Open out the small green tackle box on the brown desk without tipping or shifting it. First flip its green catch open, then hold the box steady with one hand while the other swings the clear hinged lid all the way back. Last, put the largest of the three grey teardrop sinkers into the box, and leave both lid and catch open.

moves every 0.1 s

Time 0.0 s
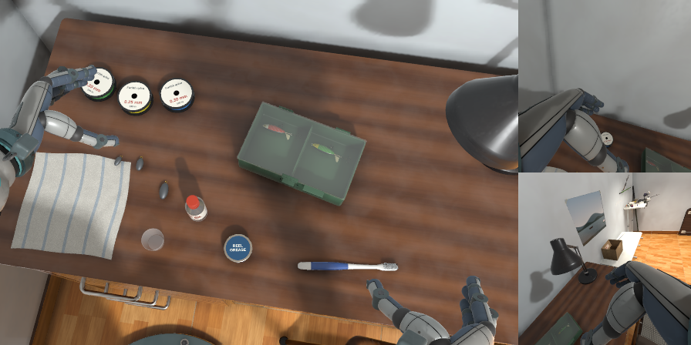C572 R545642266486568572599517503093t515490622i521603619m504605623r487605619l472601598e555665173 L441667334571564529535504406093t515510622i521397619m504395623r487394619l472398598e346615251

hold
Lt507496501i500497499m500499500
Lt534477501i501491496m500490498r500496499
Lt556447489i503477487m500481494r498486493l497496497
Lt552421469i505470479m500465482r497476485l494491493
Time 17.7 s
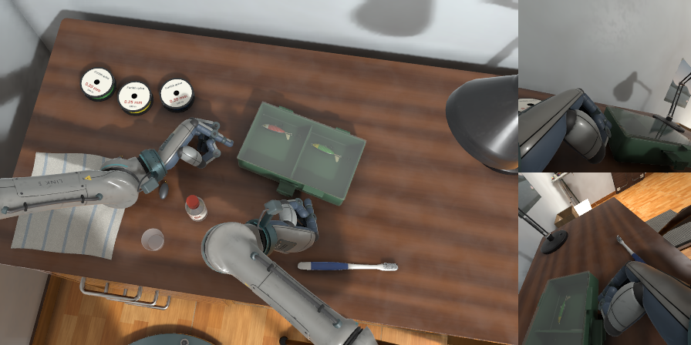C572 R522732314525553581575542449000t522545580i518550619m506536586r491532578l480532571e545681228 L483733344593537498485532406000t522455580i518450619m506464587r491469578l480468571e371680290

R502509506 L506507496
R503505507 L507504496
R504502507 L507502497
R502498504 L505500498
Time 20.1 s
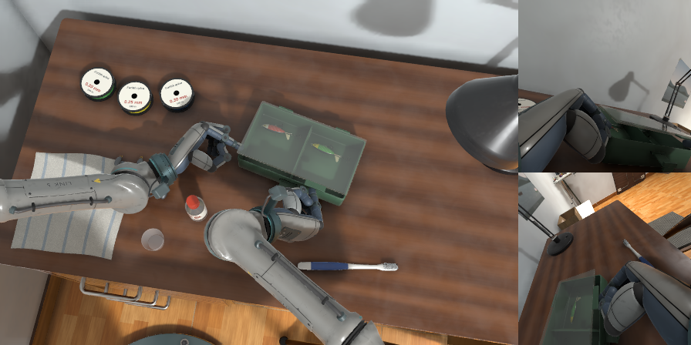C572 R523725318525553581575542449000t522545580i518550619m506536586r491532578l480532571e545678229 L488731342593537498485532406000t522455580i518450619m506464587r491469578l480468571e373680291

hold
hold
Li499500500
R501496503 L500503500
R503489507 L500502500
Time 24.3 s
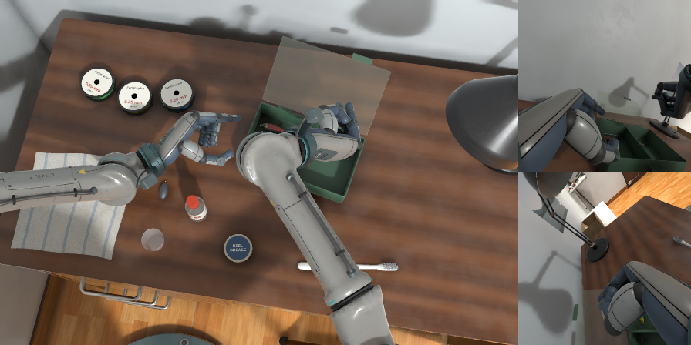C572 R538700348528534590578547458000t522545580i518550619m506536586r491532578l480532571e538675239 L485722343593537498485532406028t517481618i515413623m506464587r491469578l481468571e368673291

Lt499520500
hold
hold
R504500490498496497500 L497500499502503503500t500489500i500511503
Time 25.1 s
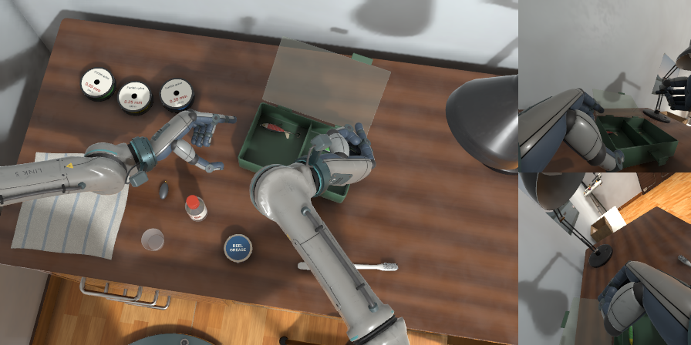C572 R542701337520536591587536466000t522545580i518550619m506536586r491532578l480532571e547674227 L481722341587548489469536412045t515496621i515410622m506464587r491469578l481468571e364673289

R513502470495490491500 L488502495508512511500t500490486i501512483
R513501470495489491500 L488501495508513511500t501491488i501510487
R513500469495489492500 L488501494507514511500t501489492i501509496
R514501469495490492500 L488500494507514511500t500497499i500502499m500500499r500500499l501500499
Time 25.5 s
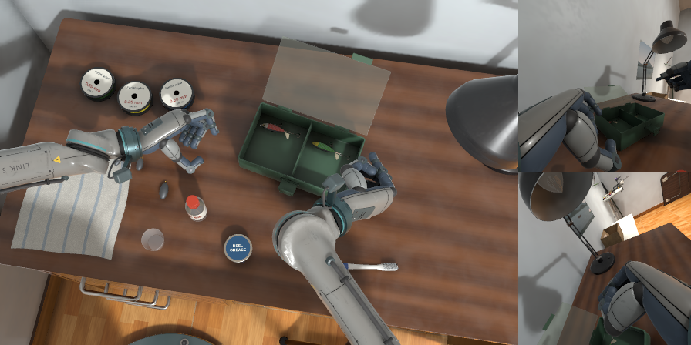C572 R547701325512541591595523477000t522545580i518550619m506536586r491532578l480532571e554672209 L476723339577561481450539423026t516485608i516423606m506464587r491469578l481468571e365661290

R513501471496490492500 L488501493507513511500t501490498i502509497m500501496r500501497l502500497
R510501476497491493500 L488501494507513511500t500498499i500502499m500499500r500500499l501499500
R508501481497493494500 L488501494507513511500t501492497i501509497m500501499r500500498l501500499
R505500490 L488501494507513511500t501500498i500499501m500499502r500499501l500499502
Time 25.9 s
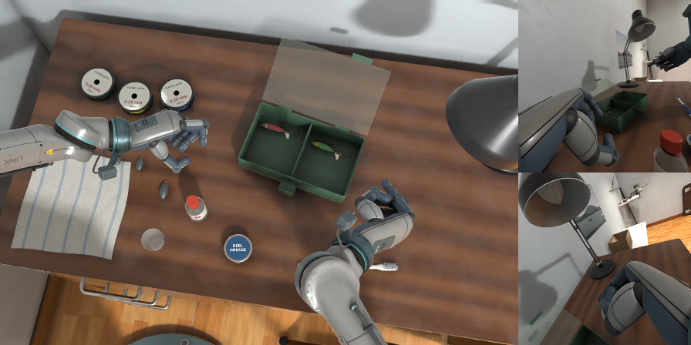C572 R552702313504545589599510491000t522545580i518550619m506536586r491532578l480532571e557671194 L469724335559577475428536441014t516476605i517430604m506464585r491469577l482468569e371648289

R501500497 L488502494507513511500t501497499i501504499m500501500r500500499l501500500
R500500500500500500500 L488502494507514511500t500502500i499496502m500499502r500500501l501499501e523477495
L489501494507514511500e529475493
L489500494508513511500i499497501e531476491
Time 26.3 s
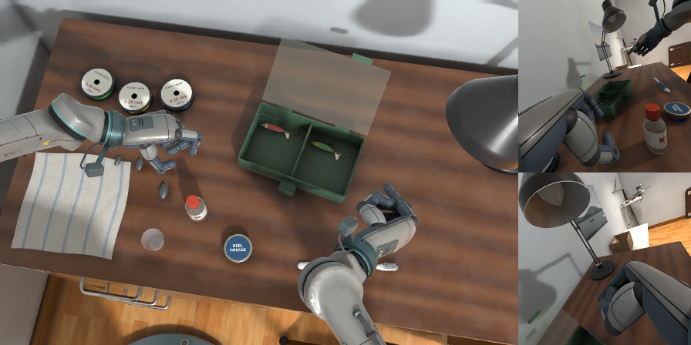C572 R552702312504546589599509491000t522545580i518550619m506536586r491532578l480532571e557671193 L464725333542587473414529459013t517475604i518430605m506464586r491469578l482468570e381638286

L489501493508513511500l500500501e530480490
L489502493507513511500e530483489
L489502493507513511500e530485488
L489502493507513511500e526488489
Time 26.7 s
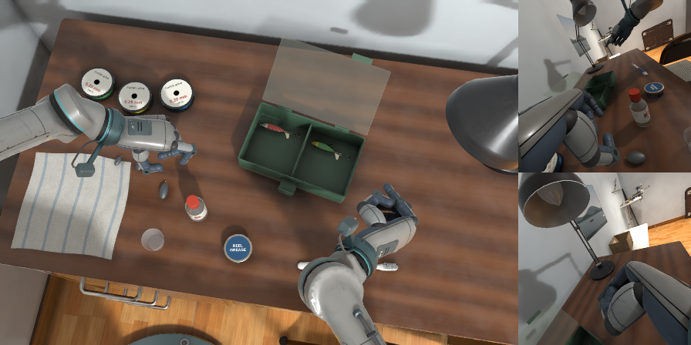C572 R552702312504546589599509491000t522545580i518550619m506536586r491532578l480532571e557671193 L458726330520596479403516482015t517476604i517428605m506463587r491469578l481468570e393630281

L489504493507513511500e526490489
Re500503499 L489511493507512510500e526496491
L491518494506511509500e524502494
L495522497503506506500
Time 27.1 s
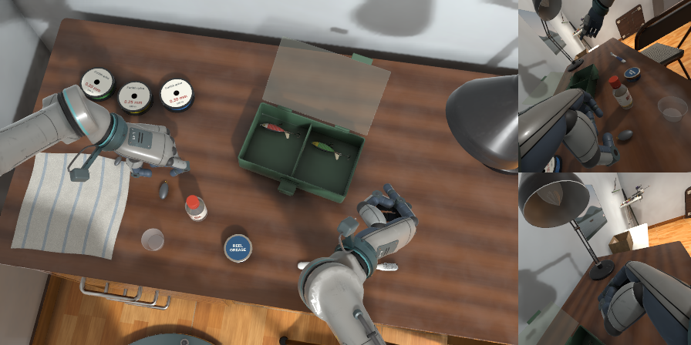C572 R552702312504546589599509491000t522545580i518550619m506536586r491532578l480532571e557672193 L452731327501599487400502501015t517476604i517428605m506463587r491469578l481468570e404628278

L498522499501502502500
L499515500
L500505500
hold
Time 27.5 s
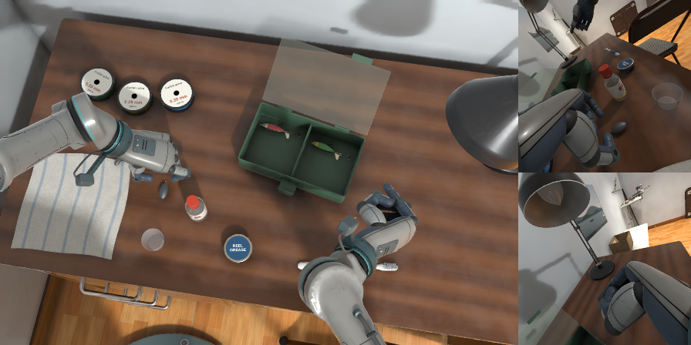C572 R552702312504546589599509491000t522545580i518550619m506536586r491532578l480532571e557671193 L452737327500599488400500503015t517476604i517428605m506463587r491469578l481468570e405632279

hold
L499506495
L498512491
L498513492
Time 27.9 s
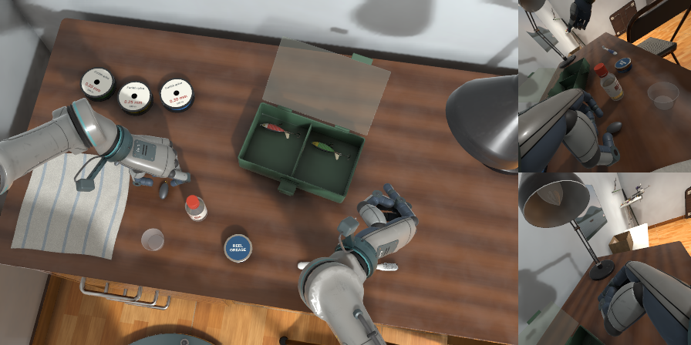C572 R552702312504546589599509491000t522545580i518550619m506536586r491532578l480532571e557671193 L452739325500599488400500503015t517476604i517428605m506463587r491469578l481468570e405632280

L499512495
L500511497
L500510499
L500506500
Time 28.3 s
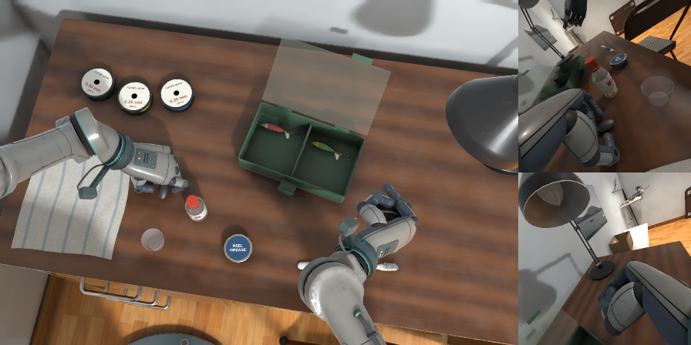C572 R552702312504546589599509491000t522545580i518550619m506536586r491532578l480532571e557671193 L451744323500599488400500503015t517476604i517428605m506463587r491469578l481468570e405634281

hold
hold
hold
L500501500
L500502500
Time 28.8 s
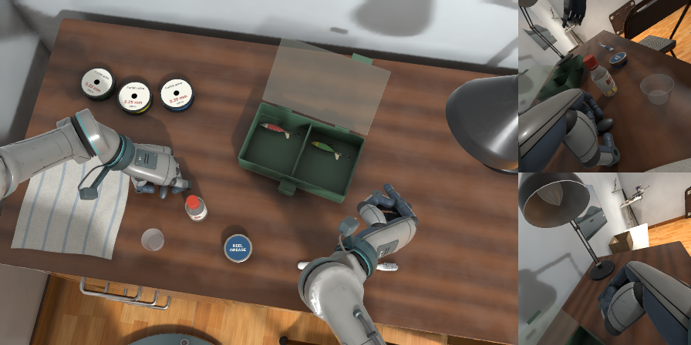C572 R552702312504546589599509491000t522545580i518550619m506536586r491532578l480532571e557671193 L451745323500599488400500503015t517476604i517428605m506463587r491469578l481468570e405635281

L500502500
hold
L500501500
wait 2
Lt501495500i501504501
hold
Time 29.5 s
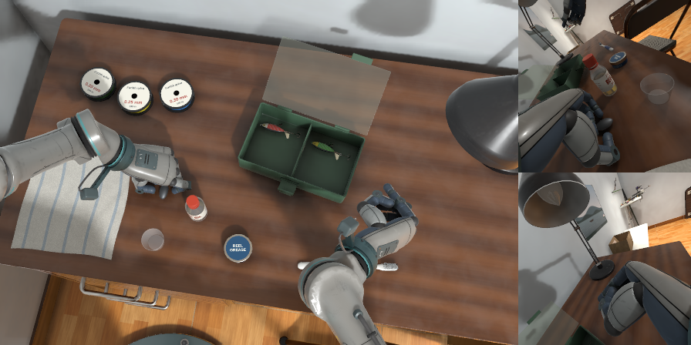C572 R552702312504546589599509491000t522545580i518550619m506536586r491532578l480532571e557671193 L451745324500599488400500503013t517474604i518430605m506463587r491469578l481468570e405635282

Li500504500
Lt500497500i500505500
Li500505499
hold
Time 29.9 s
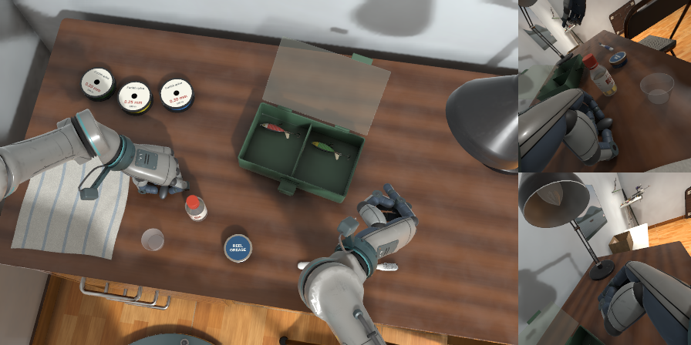C572 R552702312504546589599509491000t522545580i518550619m506536586r491532578l480532571e557671193 L451745323500599488400500503006t518470604i518436605m506463587r491469578l481468570e405635282

Lt500498500i501505500
Lt500497500i501504500
L500501500i501505499
Lt500497500i501505499
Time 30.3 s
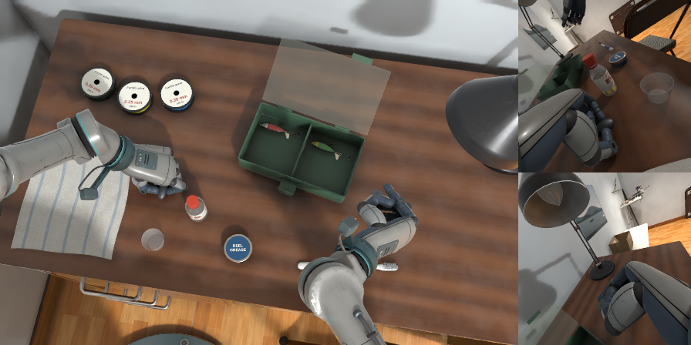C572 R552702312504546589599509491000t522545580i518550619m506536586r491532578l480532571e557671193 L451745323500599488400500503002t518468604i519440605m506463587r491469578l481468570e405635282

Lt500500499i500502499m500500499r500500499l501500500
L500502500t500497498i500504498m500502496r500501496l501500498
Lt501496498i501505497l502501496
Lm500502496r500501496
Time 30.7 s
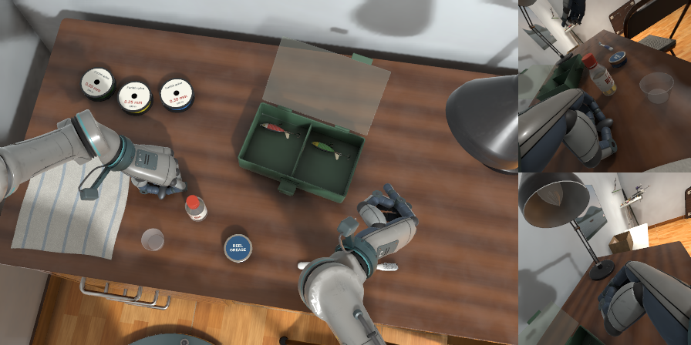C572 R552702312504546589599509491000t522545580i518550619m506536586r491532578l480532571e557671193 L451746323500599488400500503000t518467603i519441604m506465584r491469576l482468568e405635282

Lt500495498i501506497m500502496r500501496l502500496
Lm500502496r500501496l502500496
Lm500501496r500501496l501501496
Lm500501496r500501496l501501496
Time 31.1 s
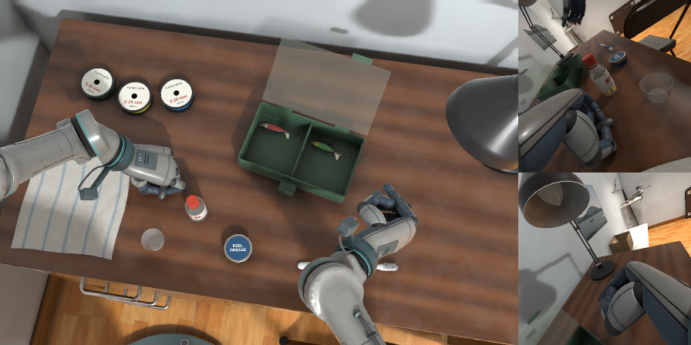C572 R552702312504546589599509491000t522545580i518550619m506536586r491532578l480532571e557671193 L451746323500599488400500503000t518466604i519440604m506467579r492471572l483469562e405635282

Lm500501496r500501496l500501496
L501500500m500501496r500501496
L501497500m500501496r500501496l500500497
L500494500m500501496r500500496
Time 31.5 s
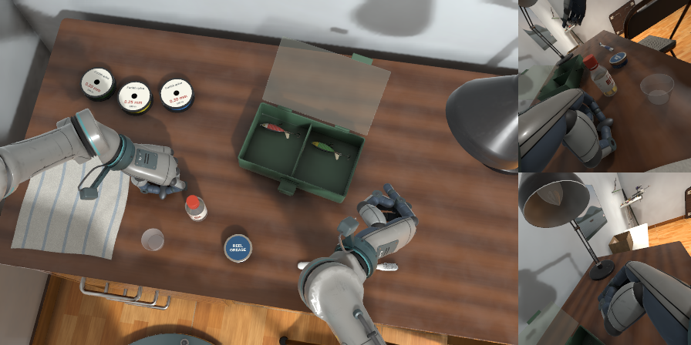C572 R552702312504546589599509491000t522545580i518550619m506536586r491532578l480532571e557671193 L451745324500599488400500503000t518465604i519442604m507468574r492472568l483470558e405635281

L500491500t500499499i501504498m500500497l501499499
L500487500t500498498i501504498l501499501
L500483500t500497498r500499498
L500479500t499495497i501506497m500499499r500499497l500500501
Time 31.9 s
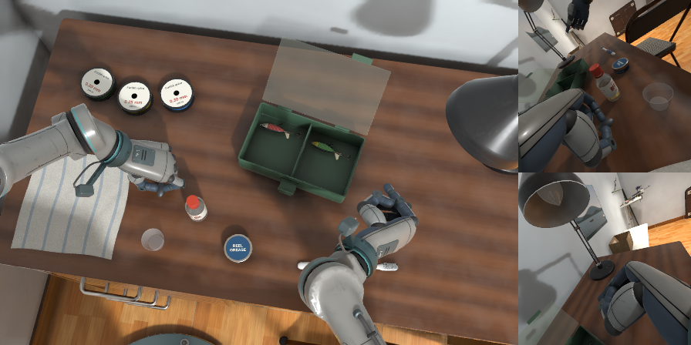C572 R552702312504546589599509491000t522545580i518550619m506536586r491532578l480532571e557671193 L451738323500599488400500503000t518465604i519442604m507468572r492471566l484469558e405631279

L500474501
L504475504503499498500m500500498l500500499
L513481510508496495500e491489495
L519486515511494492500
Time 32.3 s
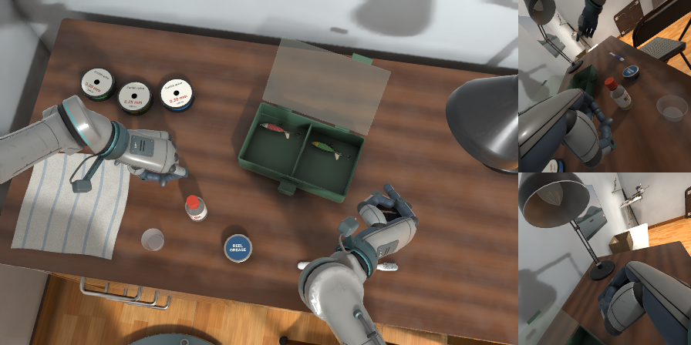C572 R552702312504546589599509491000t522545580i518550619m506536586r491532578l480532571e557672193 L455729327505600496400505499000t518465604i519442604m507468570r492471564l483469556e404625275

L522487518512492491500
L524487518512490491500
R500500500 L526488517511488491500
L526490516508486491500
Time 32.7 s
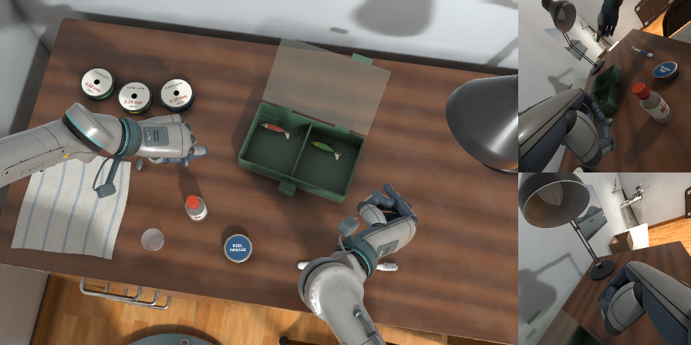C572 R552702312504546589599509491000t522545580i518550619m506536586r491532578l480532571e557672193 L466723335517597514403519485000t518464604i519442604m507468570r492471564l483469556e399624276

L526492515506485492500e478510512
L524494513505485493500e475515515
L520496510502486495500e485513511
L517498507500488497500e509504501
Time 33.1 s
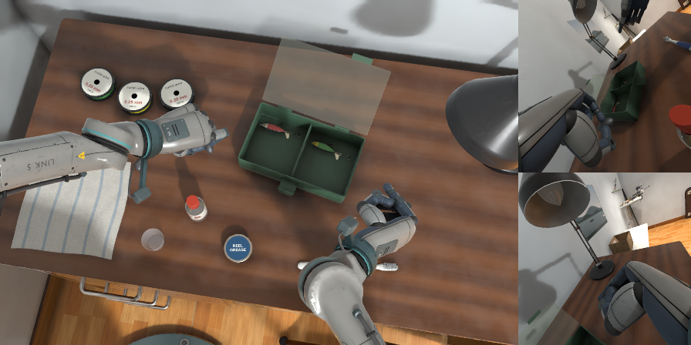C572 R552702312504546589599509491000t522545580i518550619m506536586r491532578l480532571e557671193 L476721340522595523411529466000t518464604i519442604m507468570r492471564l483469556e391628281

L519498507499488497500
L522499509498485497500
L525500509497482497500
L526501508495482498500
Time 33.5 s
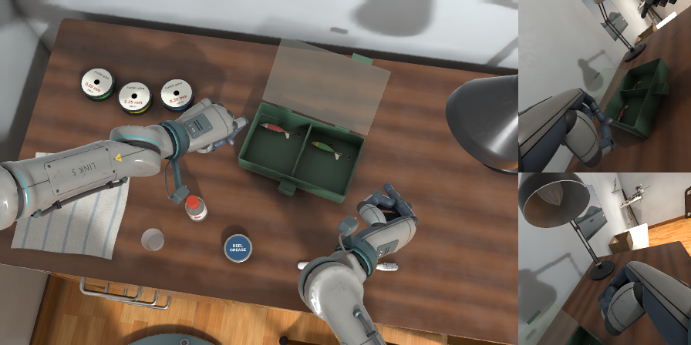C572 R552702312504546589599509491000t522545580i518550619m506536586r491532578l480532571e557672193 L486721344520595523422530445000t518464604i519442604m507468570r492471564l483469556e409627274

L526503507493483499500t500495496
L526505506491484499500
L526506504490485500500
L526506503489486501500
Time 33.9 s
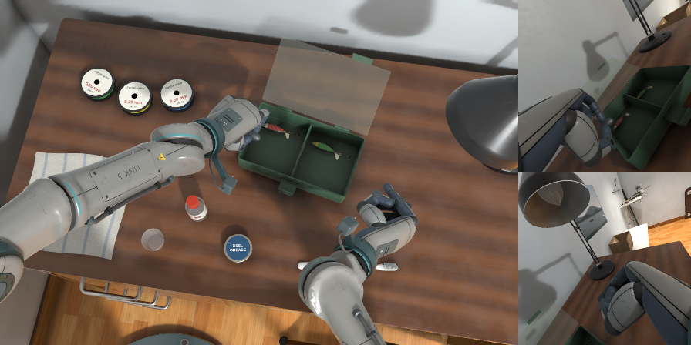C572 R552702312504546589599509491000t522545580i518550619m506536586r491532578l480532571e557672193 L497723346516598513437520425000t518464604i519442604m507468570r492471564l483469556e422632271

L525506502488487502500
L524507502487489502500
L520507502488491502500
L515505502491493501500
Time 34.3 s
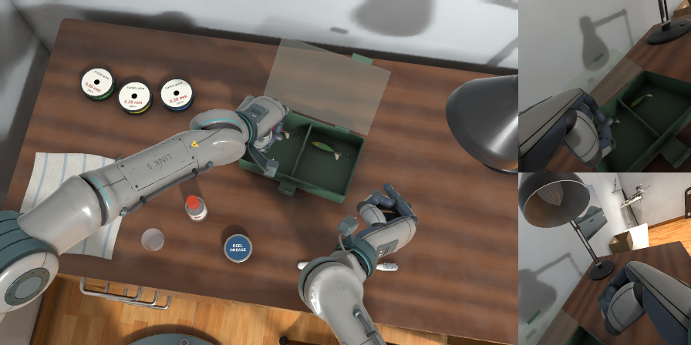C572 R552702312504546589599509491000t522545580i518550619m506536586r491532578l480532571e557672193 L507726346512599497450503414000t518464604i519442604m507468570r492471564l483469556e427644274

L510503501494495501500
hold
hold
hold
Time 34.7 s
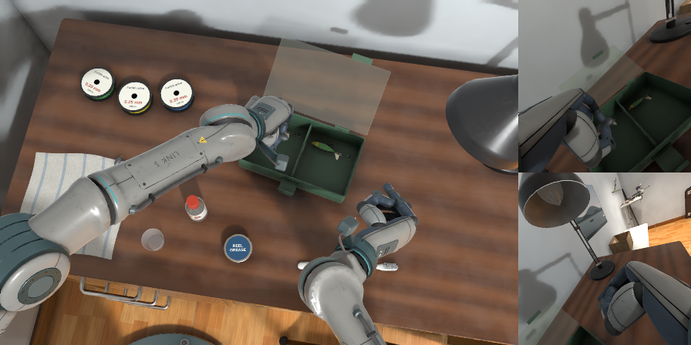C572 R552702312504546589599509491000t522545580i518550619m506536586r491532578l480532571e557672193 L508727346512599493452500412000t518464604i519442604m507468570r492471564l483469556e429649275

L500500500t499495495i501506498
L501502500500503499500
L504507499498508497500
L505513499497512496500
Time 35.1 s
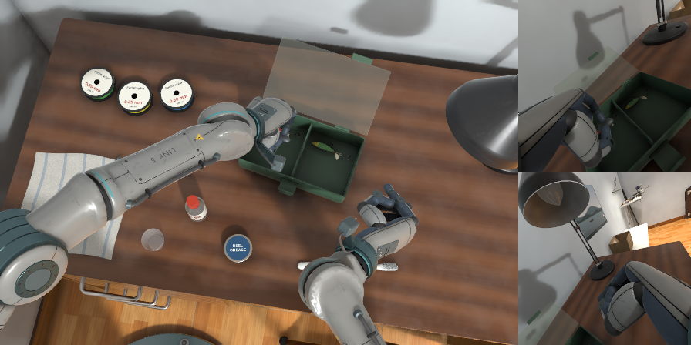C572 R552702312504546589599509491000t522545580i518550619m506536586r491532578l480532571e557672193 L509729345514599491445500416000t518464604i519441605m507468570r492471564l483469556e427651277

L505518500497514496500
L503522500498511497500
L501525500499505498500
L501523500
